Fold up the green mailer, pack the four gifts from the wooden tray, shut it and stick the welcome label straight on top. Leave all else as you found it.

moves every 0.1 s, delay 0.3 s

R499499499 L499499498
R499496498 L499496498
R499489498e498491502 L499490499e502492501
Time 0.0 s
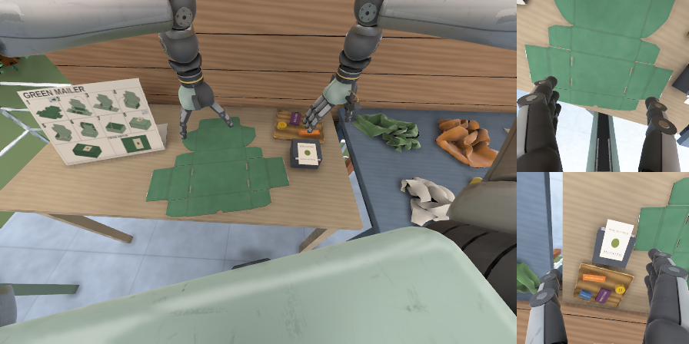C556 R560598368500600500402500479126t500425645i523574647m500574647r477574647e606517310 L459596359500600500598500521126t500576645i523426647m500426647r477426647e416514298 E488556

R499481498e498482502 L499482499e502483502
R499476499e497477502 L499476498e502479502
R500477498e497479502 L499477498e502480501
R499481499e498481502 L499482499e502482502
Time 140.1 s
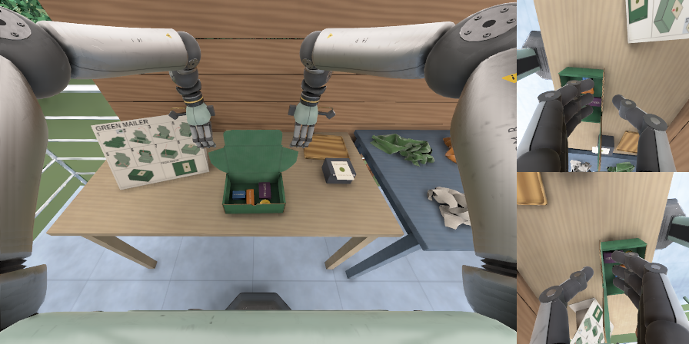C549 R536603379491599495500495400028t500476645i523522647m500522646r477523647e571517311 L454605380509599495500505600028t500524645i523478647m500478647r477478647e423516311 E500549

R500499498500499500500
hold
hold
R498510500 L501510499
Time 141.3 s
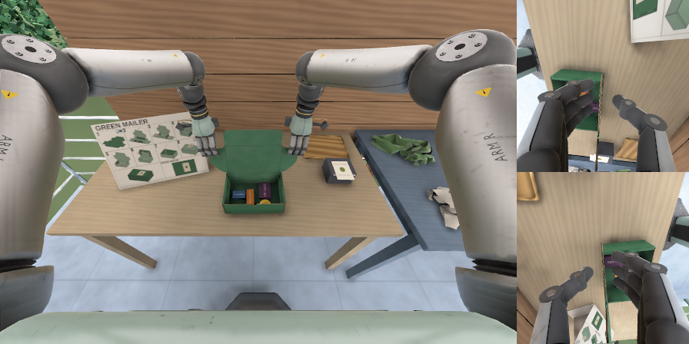C550 R535614379491599495500495400028t500476645i523522647m500522646r477523647e571524314 L455616380509599495499505600028t500524645i523478647m500478647r477478647e422524313 E500549

L500499498
hold
R500499499
Rt500504500i500496500m500497500r500495500 Lt500497500i500504500m500504500r500503500
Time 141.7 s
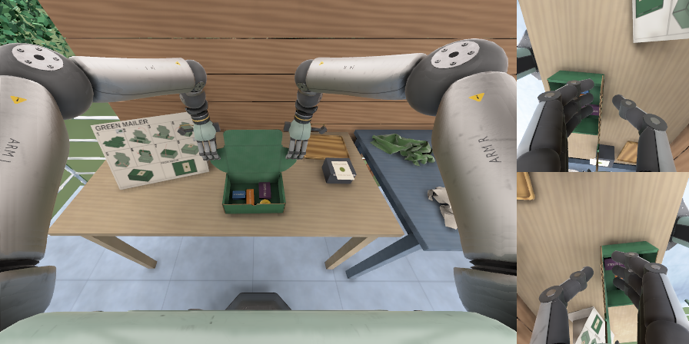C549 R534619379491599495500495400028t500476645i523522647m500522646r477523647e571525314 L455621380509599495499505600028t500524645i523478647m500478647r477478647e422526314 E500549

Rt500505500i500494500m500495500r500494500 Lt500495500i500505500m500506500r500505500
Rt500506500r500494500 Li500505500
Rt500505500i500494500m500495500r500494500 Lt500495500i500505500m500506500r500505500
Rt500505500i500494500m500495500r500494500 Lt500496500i500505500m500506500r500505500
Rt500505500i500494500m500495500r500494500 Lt500496500i500505500m500506500r500505500
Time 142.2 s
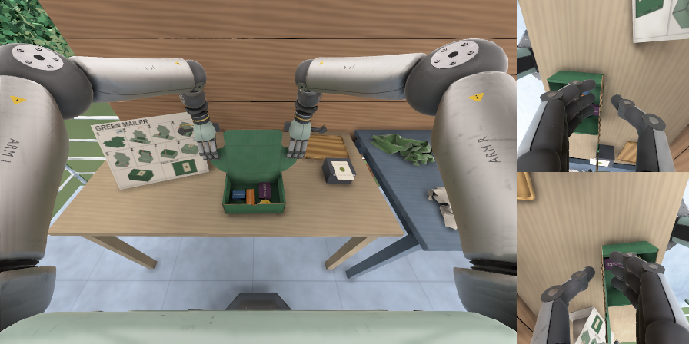C549 R534619379491599495500495400021t500480645i523518647m500519646r477518647e571525314 L455621380509599495499505600022t500521645i523481647m500482647r477481647e422526314 E500549

Rt500505500i500494500m500495500r500494499 Lt500496500i500505500m500506500r500505500
Rt500505500i500494500m500495500r500494499 Lt500496500i500505500m500506500r500505500
Rt500505500i500494500m500495500r500494500 Lt500496500i500505500m500506500r500505500
Rt500505500i500495500m500495500r500495500 Lt500496500i500505500m500506499r500505500
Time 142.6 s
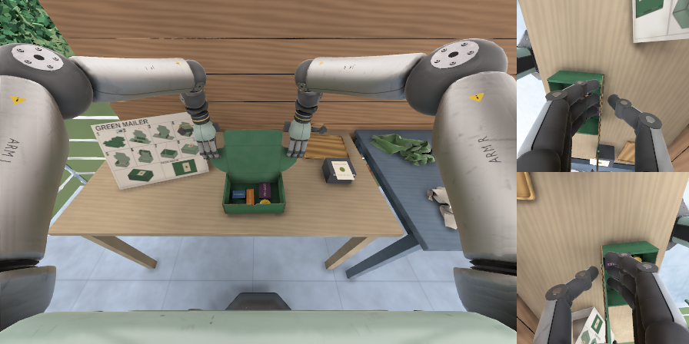C549 R534619379491599495500495400011t500485645i523511647m500513647r477512647e571525314 L455621380509599495500505600010t500516645i523487647m500488647r477486647e422526314 E500549

Rt500501500m500495500 Lt500496500i500506500m500501499r500505500
Rt500505498i500496498m500498499r500497499 Lt500496500r500505500
Rt500515493i500491496m500495497r500492496 Lt500496498i500502498m500504498r500502498
Rt500524487i500487494m500491495r500488494 Lt500487493i500506496m500510496r500507496
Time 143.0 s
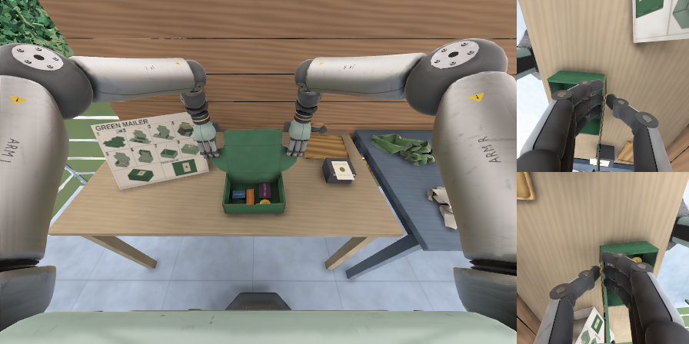C549 R534619379491599495500495400001t500489646i523507648m500508647r477507647e571525314 L455621380509599495500505600001t500512645i523492647m500493647r477492647e422526314 E500549

Rt500526485i500486493m500489495r500486493 Lt500478488i500511494m500514495r500512494
Ri500485493m500489495 Lt500477486i500512494m500514494r500513494
R499499494501506500500r500486493 L501499495501493500500m500514494
R498499488502518499500 L502499489502482501500
R497499484503526499500 L503499484503474501500t500478487
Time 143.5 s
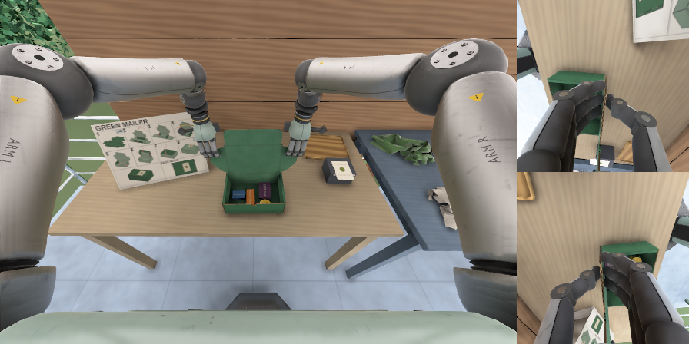C549 R534619379491599495500495400000t500491645i523506647m500506646r477506647e571525314 L455621379509599495500505600000t500510644i523495646m500495646r477494646e422526314 E500549

R496499482504529500500 L503499483504471501500m500514493
R495499483504529501500 L504499483504471500500
R494500484504529501500 L506500484504471500500
R493501484504530501500 L508501484504470500500
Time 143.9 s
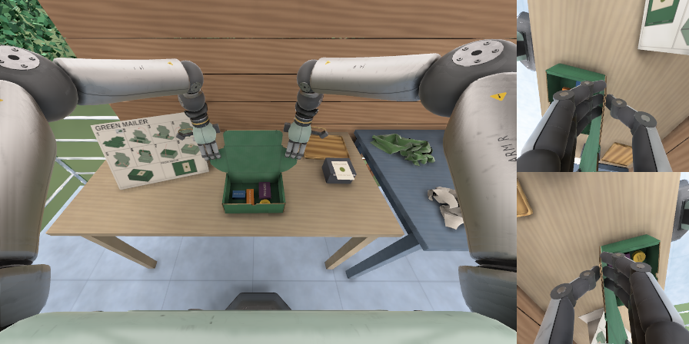C549 R534619376492600499478498403000t500491645i523505647m500506646r477506647e578525313 L456621376509600499477503597000t500510644i523496646m500495646r477494646e414527312 E500549

R492501484505530501500 L508501485504470499500
R491501485505529502500 L509501486505471498500
R490502486504529503500 L509502487505471498500e497504500
R490502487504529503500 L510502488505471498500e500503501
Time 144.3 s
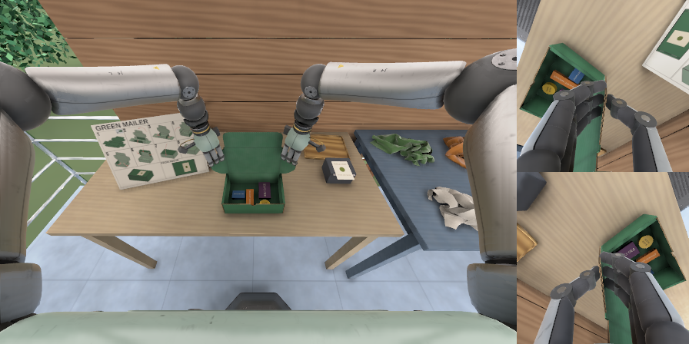C549 R532619369493599509438503421000t500491645i523504647m500506646r477506647e587528311 L458621370507599509437497578000t500510644i523496645m500495646r477494646e405529309 E500549

R490502488505529503500e496503502 L511502489505471497500e502506503
R489503489506528504500e493496501 L510503489506472496500e502506503
R489504489508528505500i500487493r500484492e492496502 L510504489507472496500i500510496m500515493r500513494
R490507487511524505500 L509507487510475496500
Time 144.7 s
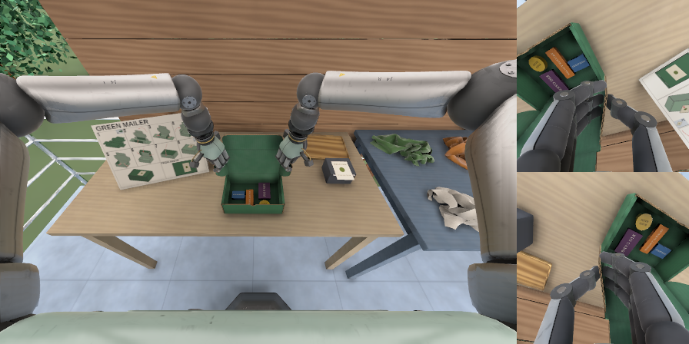C549 R528620364496598518410504456000t500491645i523504647m500506646r477506647e590531311 L462623365504598519410496543000t500510644i523496645m500495646r477494646e402531308 E500549

R492511483515519504500 L507512484515481496500
R495516480520512504500 L504517481520488497500
R498521478525505502500 L501523479525494499500
R501525478527502501500 L500526480527498501500
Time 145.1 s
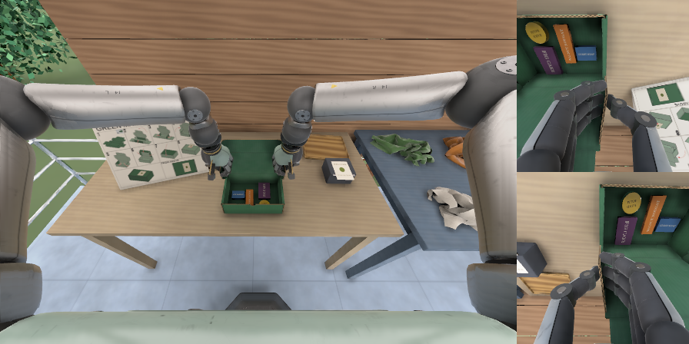C549 R523622360499595531400501495000t500491645i523504646m500505645r477506647e589530311 L466625360501595531400500504000t500510644i523496646m500495646r477494646e402534309 E500549

R501526480527500500500e461522515 L499528481527499501500
R500520486521499500500e456515513 L500521486521500500500
R499509493 L501510493510501500500
Ri500487494m500490496r500483492
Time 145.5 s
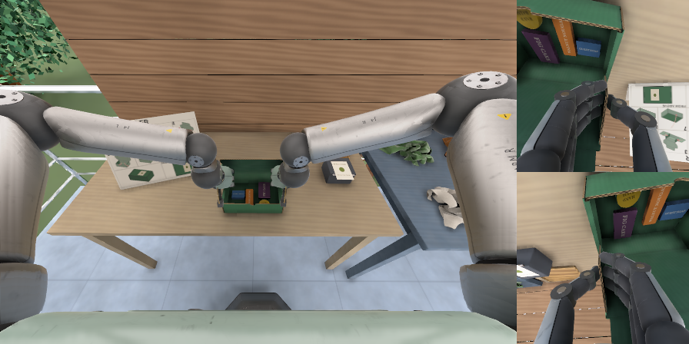C549 R522631352501579562400496506000t500491645i523504646m500506646r477507647e585536315 L468633353499579562400504494000t500510644i523496646m500495646r477494646e403541312 E500549

L500500498
hold
R500499498t500513494i500493497m500495498r500491496
R500498497t500499500i500499500m500500499r500499500e495495500
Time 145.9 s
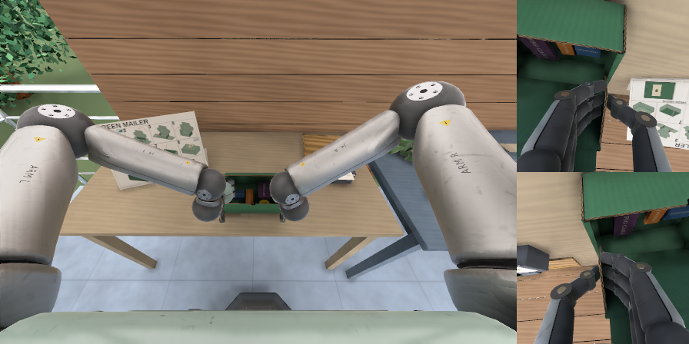C549 R522635348500566575400495504000t500491645i523504646m500506646r477506647e574540318 L468637349500566575400506495000t500510644i523496646m500495646r477494646e409548314 E500549

Ri500501500m500501500r500501500e494493500
R500498498
Rt500501499i500502499m500501500r500501499
Rt500500499i500502500m500502500 Li500508496
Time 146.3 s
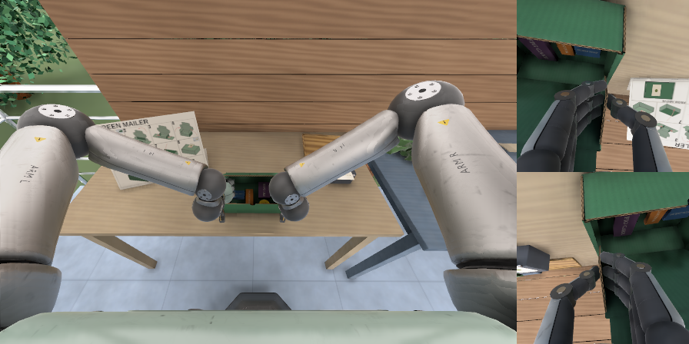C549 R522635348500566575400495504000t500490645i523505647m500506646r477507647e572539318 L468637349500566575400505495000t500510644i523496646m500495646r477494646e409548315 E500549

R500499499501500500500t500497499i500506500m500505500r500505500
Rt500492499i500511500m500509500r500509500
R500497495499500500500t500487499i500513500m500512501r500511500
R499494489497500500500t500487500i500514500m500513501r500512500
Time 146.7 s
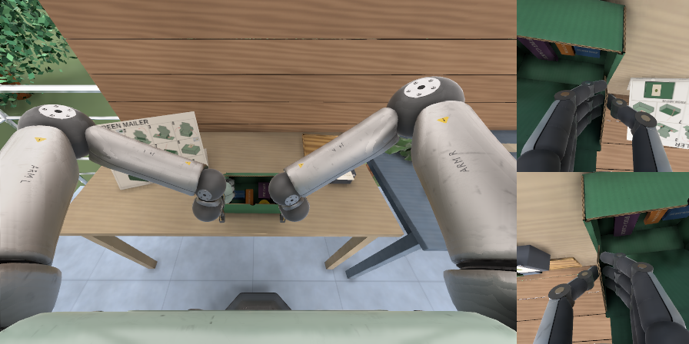C549 R522635348500566575400496504002t500487645i523506646m500507646r477508647e571538318 L468638349500566575400505495000t500510644i523496646m500495646r477494646e409548315 E500549

R499491480493500500500t500488500i500513500m500513500r500512500
R498489469487500500500t500489500i500512500m500513500r500512500
R507487469484498500500t500489500i500512500m500513500r500512500
R520487477483495500500t500488500i500512500m500512500r500512500
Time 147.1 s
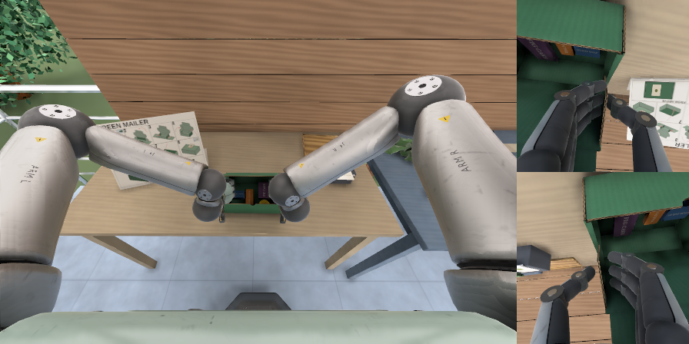C549 R522634346500567574400495504024t500477644i523519646m500519646r477519647e571537318 L468638349500566575400505495000t500510644i523496646m500495646r477494646e409548315 E500549

R532487487485492500500t500488500i500512500m500512500r500512500e581489469
R540485496488488500500t500487500i500512500m500512500r500512500
R539482501491484499500t500487500i500512500m500512500r500512500
R527477504493480497500t500487500i500512500m500512500r500512500
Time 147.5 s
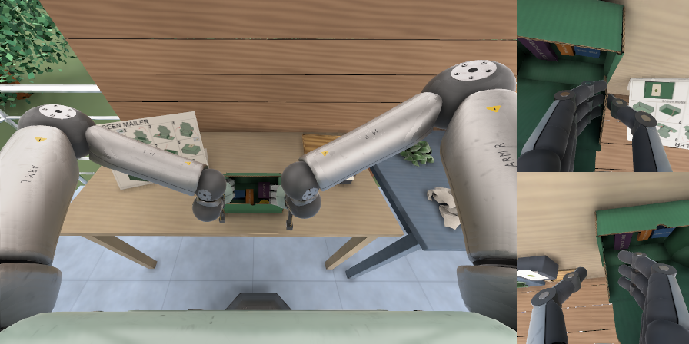C549 R526630335498581558400497501051t500465645i523533646m500534646r477533647e585531313 L468638349500566575400505495000t500510644i523496646m500495646r477494646e410548315 E500549

R515471506493476495500t500487500i500512500m500512500r500512500
R507468507493473494500t500487500i500512500m500512500r500512500
R504467507493472493500t500487500i500512500m500512500r500512500e506483486
R502467507493472492500t500491500 Lm500516492
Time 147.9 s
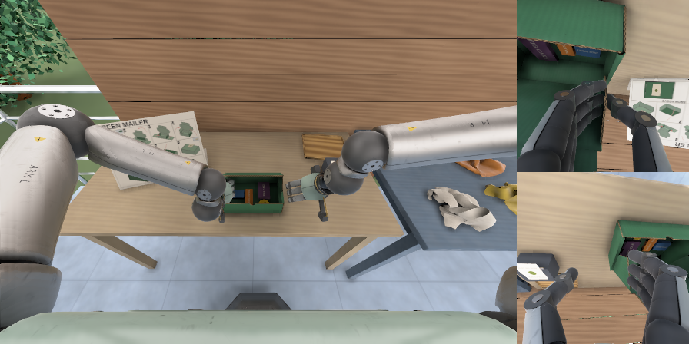C549 R540622334488589544402497479079t500451645i523547647m500548647r477547647e615529294 L467637349499566575400505495000t500510644i523496646m500495646r477494646e409548315 E500549

R498471510493473493500t500495500
R487477516492473494500
R476482523492472494500
R466487528492472495500
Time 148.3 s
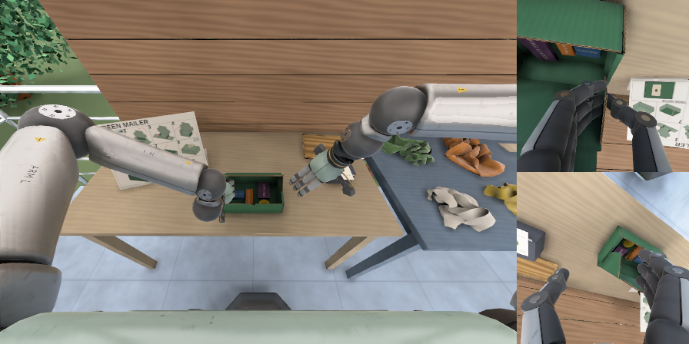C549 R543608337482594528419502441107t500437645i523561647m500562647r477561647e620523287 L467638349499566575400505495000t500510644i523496646m500495646r477494646e409548315 E500549

R461491529492473496500e440484533
R459493528493473496500
R458495524494476496500
R455503518495482497500
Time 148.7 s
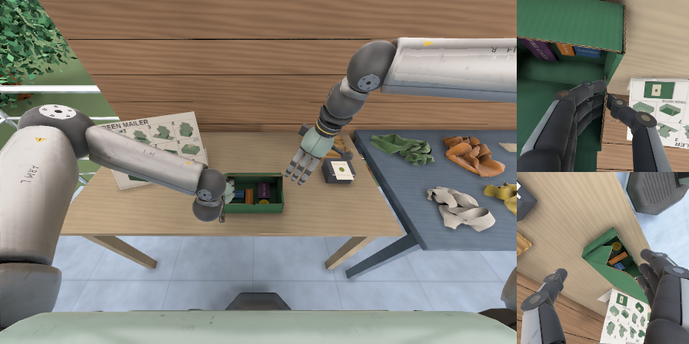C549 R533600346482598509451499413110t500435645i523563647m500563647r477562647e606516297 L467638349499566575400505495000t500510644i523496646m500495646r477494646e409548315 E500549

R452510514497487497500
R451514510498490496500
R449516508498492496500
R450517508499493497500
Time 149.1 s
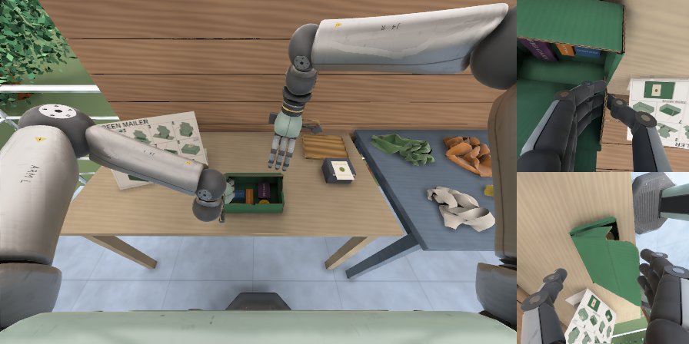C549 R518598356486599494481491402110t500435645i523563647m500563647r477562647e576512308 L468638349500566575400505495000t500510644i523496646m500495646r477494646e410548315 E500549

R457517505499494497500
R470516499500496498500 Li500507497
R484513495501497499500
R495507496
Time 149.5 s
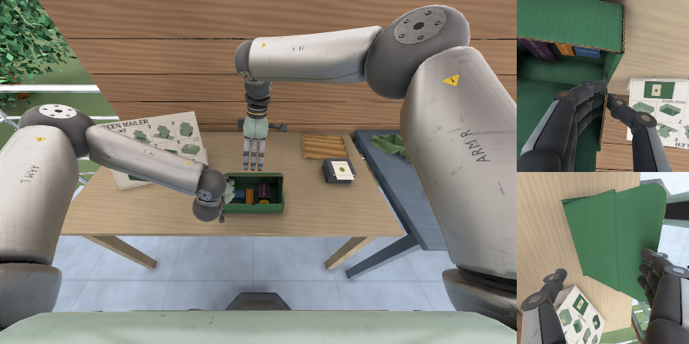C549 R496605360493599487495487401110t500435645i523563647m500563647r477562647e546519312 L468638349500566575400505495000t500510644i523496646m500495646r477494646e410548315 E500549

hold
hold
hold
L501499498t500486493i500505498m500510495r500508496e504495502
